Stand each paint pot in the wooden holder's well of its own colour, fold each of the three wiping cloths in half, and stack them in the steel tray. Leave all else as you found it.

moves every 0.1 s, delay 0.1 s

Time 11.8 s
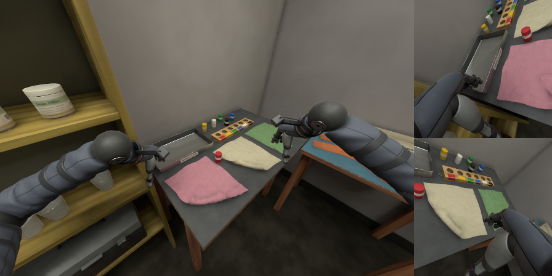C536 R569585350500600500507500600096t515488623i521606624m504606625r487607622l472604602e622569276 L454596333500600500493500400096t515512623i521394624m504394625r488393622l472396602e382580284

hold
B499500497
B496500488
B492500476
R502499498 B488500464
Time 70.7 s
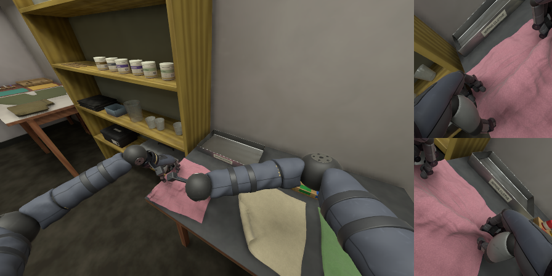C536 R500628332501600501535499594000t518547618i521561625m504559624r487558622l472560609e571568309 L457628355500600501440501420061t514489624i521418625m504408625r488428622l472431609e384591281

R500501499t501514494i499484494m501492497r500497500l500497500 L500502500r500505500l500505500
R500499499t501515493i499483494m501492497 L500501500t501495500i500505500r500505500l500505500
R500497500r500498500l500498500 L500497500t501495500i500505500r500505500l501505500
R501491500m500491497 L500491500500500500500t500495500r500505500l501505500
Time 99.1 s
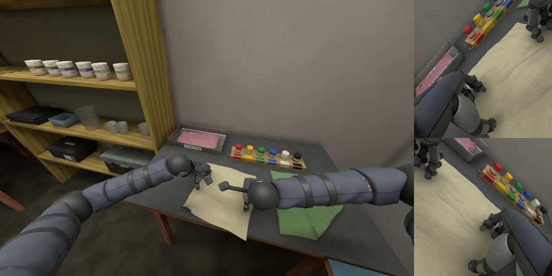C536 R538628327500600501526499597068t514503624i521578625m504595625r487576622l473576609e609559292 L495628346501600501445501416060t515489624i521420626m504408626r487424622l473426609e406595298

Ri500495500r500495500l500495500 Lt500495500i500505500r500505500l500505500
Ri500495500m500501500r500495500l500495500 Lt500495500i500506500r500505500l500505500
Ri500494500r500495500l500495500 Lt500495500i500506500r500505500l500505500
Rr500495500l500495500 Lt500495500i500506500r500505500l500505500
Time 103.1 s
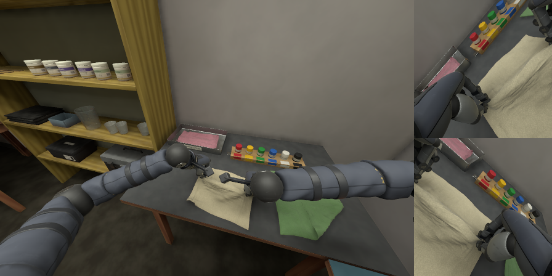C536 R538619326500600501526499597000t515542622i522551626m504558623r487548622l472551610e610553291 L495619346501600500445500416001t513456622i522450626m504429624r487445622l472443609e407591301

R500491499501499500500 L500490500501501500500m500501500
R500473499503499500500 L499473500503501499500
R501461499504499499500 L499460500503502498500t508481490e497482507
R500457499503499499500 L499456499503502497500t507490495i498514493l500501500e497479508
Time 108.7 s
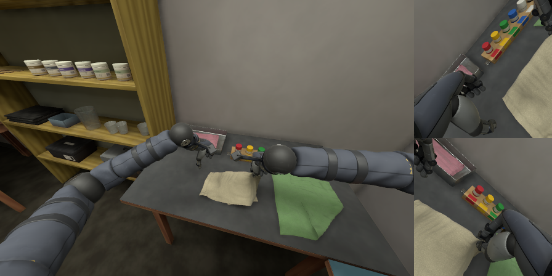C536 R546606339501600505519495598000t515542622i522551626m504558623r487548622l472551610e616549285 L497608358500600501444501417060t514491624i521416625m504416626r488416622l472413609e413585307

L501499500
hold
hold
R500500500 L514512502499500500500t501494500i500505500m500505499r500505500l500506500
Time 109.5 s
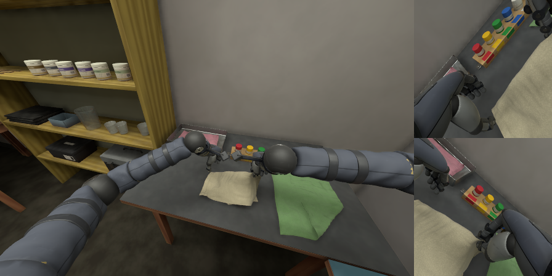C536 R546606339501600505519495598000t515542622i522551626m504558623r487548622l472551610e616549284 L508618359500600500445500416049t515485624i521421625m504421625r488421622l472420609e421589308

L505527500t500498500i500502500e503509496
L500520500t500493499i500504499m500503499
L500512500t500502500i500501500m500501500
L500505500
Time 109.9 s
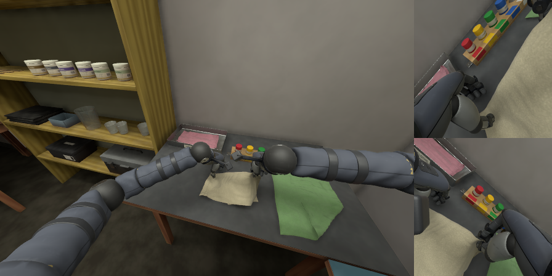C536 R546606339501600505519495598000t515542622i522551626m504558623r487548622l472551610e616549284 L511628360500600500445500416042t515481624i521425625m504423625r488423622l472420609e425594307

Li500499501
Lt500503501i500499500
hold
Lt500498501i500505500m500504500r500505500l500505500
Lt500497500m500505500
Lt500496500i500505500m500505500r500505500l500505500
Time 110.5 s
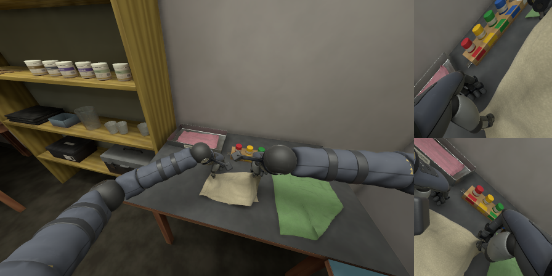C536 R546606339501600505519495598000t515542622i522551626m504558623r487548622l472551610e616549285 L511628360500600500445500416042t515481624i521424625m504424625r488424622l472421609e425594307

Lt500496500i500506500m500505500r500505500l500505500
Lt500496500i500506500m500505500r500505500l500505500
Lt500495500i500505500m500505500r500506500l500505500
Lt501495500i500506500m500505500r500506500l500505500
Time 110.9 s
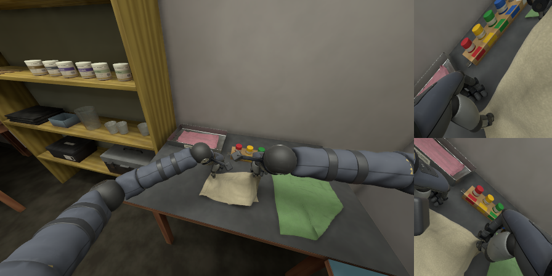C536 R546606339501600505519495598000t515542622i522551626m504558623r487548622l472551610e616549285 L511628360500600500445500416033t514480625i521432626m504430625r488431622l472428609e425594307

Lt501494500i500506500m500505500r500506500l500505500
Lt501498500i500506500m500505500r500506500l500505500
Li500506500m500505500r500506500l500505500
Li500506500m500505500r500506500l500505500
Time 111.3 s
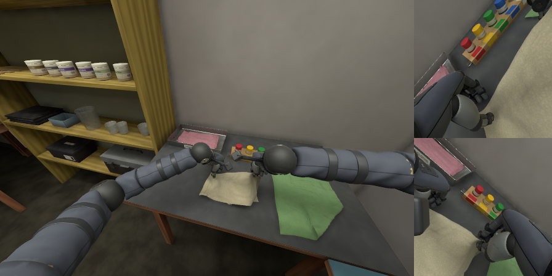C536 R546606339501600505519495598000t515542622i522551626m504558623r487548622l472551610e616549285 L511628360500600500445500416025t515479625i521440626m504437625r488439622l472435609e425594307

Li500506500m500505500r500506500l500505500
Li500506500m500505500r500506500l500505500
Li500506499m500505500r500506500l501505500
Li500507499m500505500r500506500l501505500
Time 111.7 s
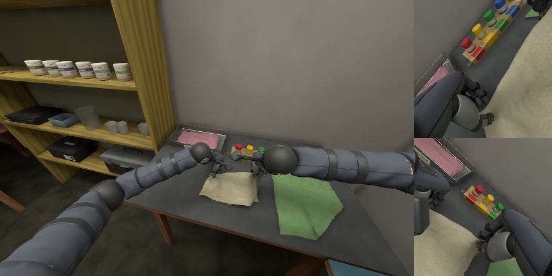C536 R546606339501600505519495598000t515542622i522551626m504558623r487548622l472551610e616549285 L511628360500600500445500416020t515479625i521446626m504443625r488445622l472441609e425594307

Li500506499m500505500r500506499l500505500
Lm500505500l500505500
Lm500505500l500505500
Lt501488498i500502499m500502499l500504500
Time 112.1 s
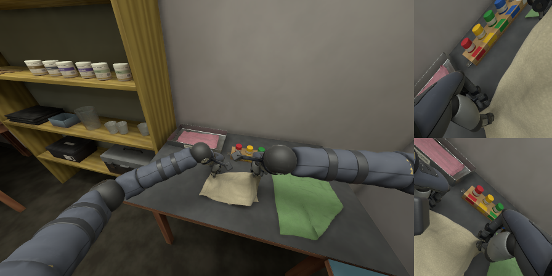C536 R546606339501600505519495598000t515542622i522551626m504558623r487548622l472551610e616549285 L511628360500600500445500416013t515479625i521453625m504449625r488453621l472447609e425594307

Lt502475494i499508496m501504497
Lt503464488i498514493m501507496
Lt504465487i498513493m501507496
hold
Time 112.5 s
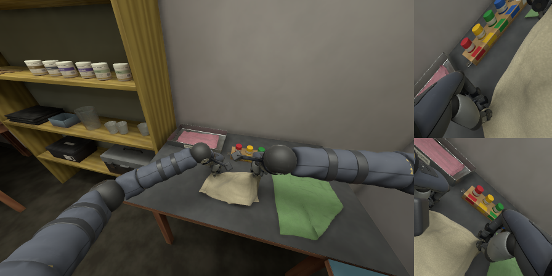C536 R546606339501600505519495598000t515542622i522551626m504558623r487548622l472551610e616549285 L511628359500600500445500416000t514470624i521457623m505455623r488453621l472451609e425594307

Lt504468487m500504498
Lt504468487m500505498
Lm500506498
Lt504468486
Lt504468486
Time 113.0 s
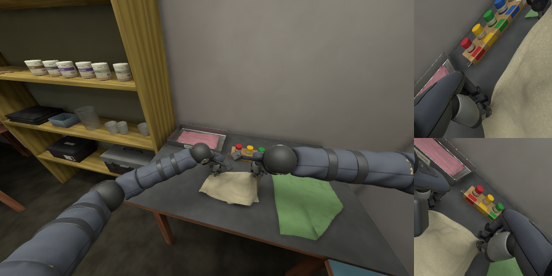C536 R546606339501600505519495598000t515542622i522551626m504558623r487548622l472551610e616549285 L511628359500600500445500416000t514468624i521455624m504457623r488453621l472451609e425594307

Lt504467486
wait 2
L499500501
L499497501
L500491501
L500485501
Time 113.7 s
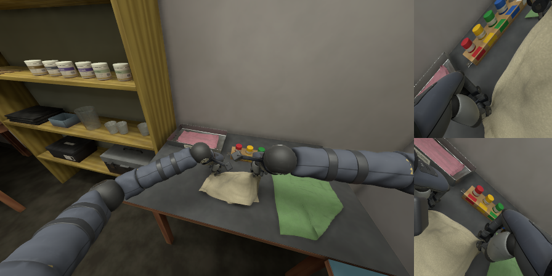C536 R546606339501600505519495598000t515542622i522551626m504558623r487548622l472551610e616549285 L511628359500600500445500416000t515467624i521454624m504457623r488453621l472451609e425594307

L500480500
L500479499
L500486499t504469486
hold
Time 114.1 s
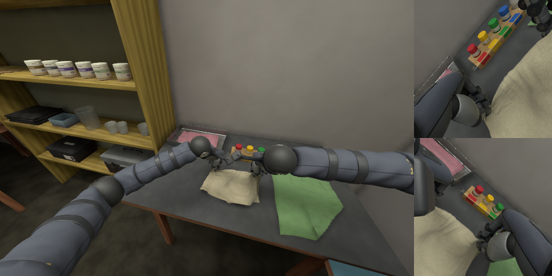C536 R546606339501600505519495598000t515542622i522551626m504558623r487548622l472551610e616549285 L511619359500600500445501416000t514466624i521453624m504457623r488453621l472451609e425590309

hold
hold
R502489499501501500500 L498485500501501499500m501506497
R504478499502502500500 L496470500502502498500
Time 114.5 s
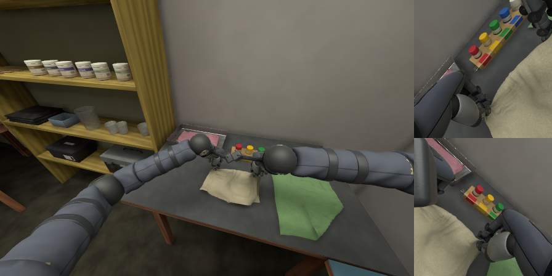C536 R546606339501600505519495598000t515542622i522551626m504558623r487548622l472551610e616549284 L511618359500600500445500416000t514465624i521453624m504456623r488453621l472451609e425590309

R502474499503502499500 L495464499502502498500
R498474499503502499500 L495465499503502499500m502505497
R490475500 L493466499503503499500
R482478500501499500500 L489467498502503498500m501506496e488485502
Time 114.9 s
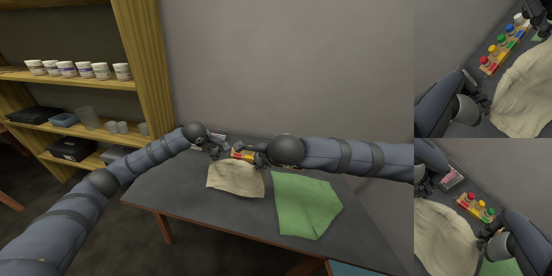C536 R545593339502600509522491597000t515542622i522551626m504558623r487548622l472551610e616543284 L508601359503600505442506419000t514463623i521453624m507455625r488453621l472451609e422583311

R473484499501498499500 L480470496502501498500e481486499
R466489498501497499500e476488519 L471473495502498498500e476488495
R464493498501496500500e474489519 L461482493501497499500
R464495499501496500500 L455488492501496500500
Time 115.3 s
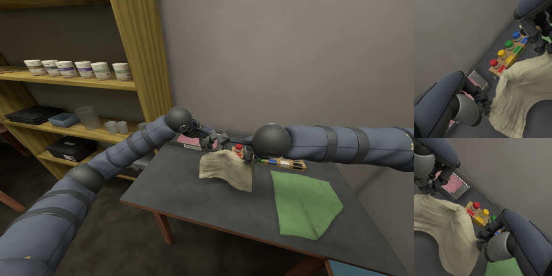C536 R533588338502599511518489598000t515542622i522551626m504558623r487548622l472551610e609539290 L499590357506599508443510419000t514463623i522453624m507454625r488453621l472451609e415579310

R464495499500496500500 L453493491500495500500
R464495498500496500500m500496498 L452494491500495500500
R464495498501496500500 L452494491500496500500
R464495498501496501500 L453494491500496500500
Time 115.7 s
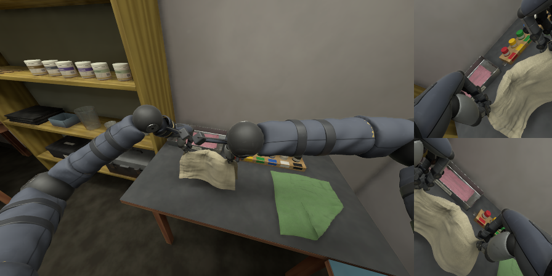C536 R515586338502599511512489599000t515542622i522551626m504557623r487548622l472551610e593535300 L475586353506599510449511415000t514463623i522453624m507454625r488453621l472451609e394577298

R464495498501497501500 L453494491500495500500
R467496498501497500500 L456494492500495500500
R480497499 L473497495
R494499500500499500500 L492499498
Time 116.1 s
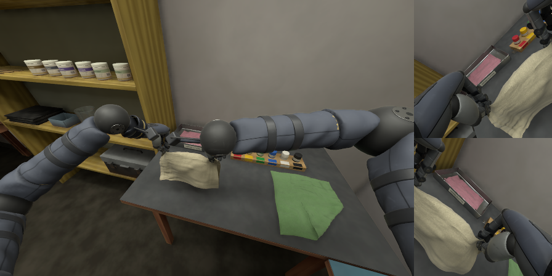C536 R503584337501599512507488599000t515542622i522551626m504557623r487548622l472551610e583534304 L458584350505599510455512412000t514463623i522453624m507454625r488453621l472451609e384575288

hold
L502500501
hold
hold
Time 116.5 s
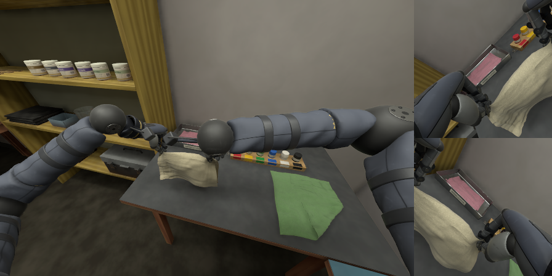C536 R502584337501599512507488599000t515542622i522551626m504557623r487548622l472551610e581534304 L457584350505599510454511412000t514463623i522453624m507454625r488453621l472451609e381575287

R499499499 L499500500
L499500500
R500500500
hold
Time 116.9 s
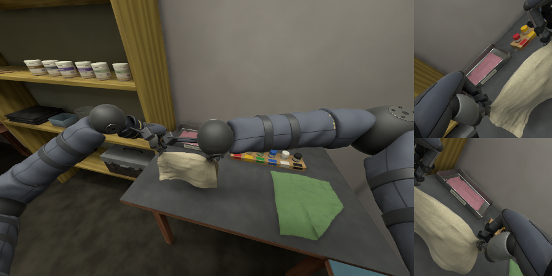C536 R502584337501599512507488599000t515542622i522551626m504557623r487548622l472551610e581534304 L457584350505599510454511412000t514463623i522453624m507454625r488453621l472451609e381575286

hold
hold
B501500500
B510500499
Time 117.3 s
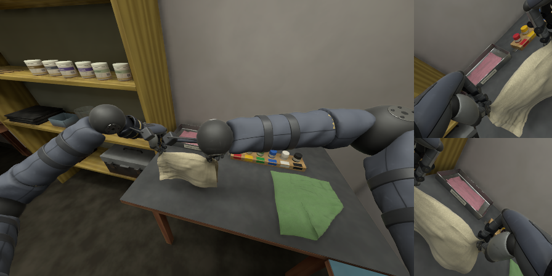C536 R502584337501599512507488599000t515542622i522551626m504557623r487548622l472551610e581534304 L457584350505599510454511412000t514463623i522453624m507454625r488453621l472451609e382575286

B525500498
B539500497
R501503506 B548500496
B552500495
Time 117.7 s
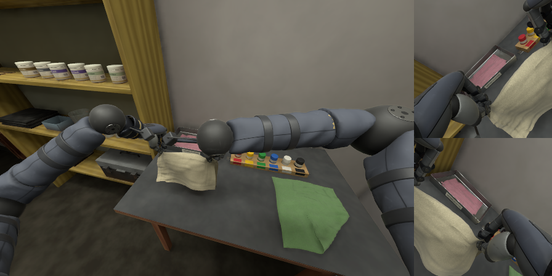C536 R502584337501599512507488599000t515542622i522551626m504557623r487548622l472551610e581534304 L457584350505599510454511412000t514463623i522453624m507454625r488453621l472451609e382575286

B550500495
B542500496
B530500498
B514500499
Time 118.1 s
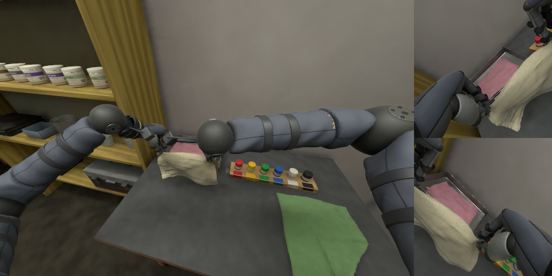C536 R502584337501599512507488599000t515542622i522551626m504557623r487548622l472551610e581534303 L457584349505599510454511412000t514463623i522453624m507454625r488453621l472451609e381575285

hold
hold
hold
hold
